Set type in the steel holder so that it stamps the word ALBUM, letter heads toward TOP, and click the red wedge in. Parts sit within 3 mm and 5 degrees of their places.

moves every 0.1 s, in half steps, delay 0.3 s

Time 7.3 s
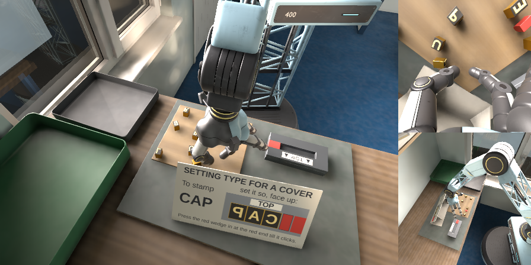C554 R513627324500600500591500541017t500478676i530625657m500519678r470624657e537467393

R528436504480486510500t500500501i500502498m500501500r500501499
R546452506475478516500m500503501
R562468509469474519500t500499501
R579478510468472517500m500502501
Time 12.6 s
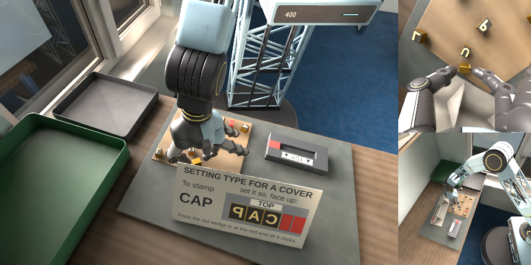C554 R500626321500600500593500536031t500472676i530625657m500526678r470623659e529472394

Rt500506500m500495500
Rt500502499m500497499
Rt500504498i500497502m500493498r500499500
R502496499i500494505r500496503
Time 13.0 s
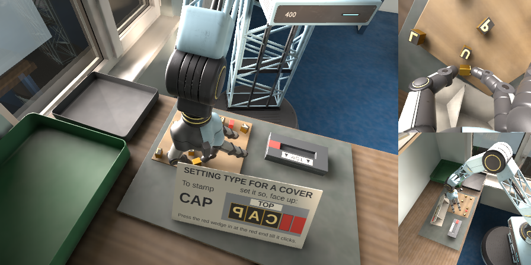C554 R500628321500600500593500536024t500476676i530625657m500523678r470622659e529473393

R503480501498502501500t500505499i500493506r500495504
R505462504497508502500t500504499i500496503r500497502
R510458513487528506500i500498501
R521470522478548509500r500501499
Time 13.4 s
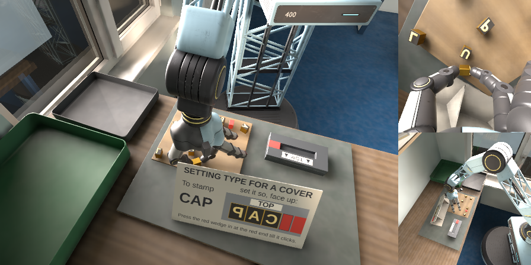C554 R500628321500600500593500536020t500478676i530620661m500521678r470618663e529472393

R535482537474566507500
R547488549475578501500
R553496554486586492500
R554504553499588484500
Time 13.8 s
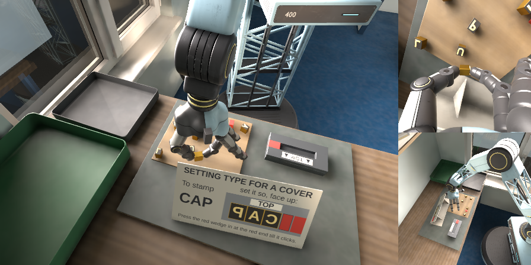C554 R502621323495600491598506517020t500478676i530610669m500521678r470610669e536464398

R546512544513580480500e548498475
R533516534521566480500e534512464
R522516520518550484500e520518464
R514518510514536489500e512520469
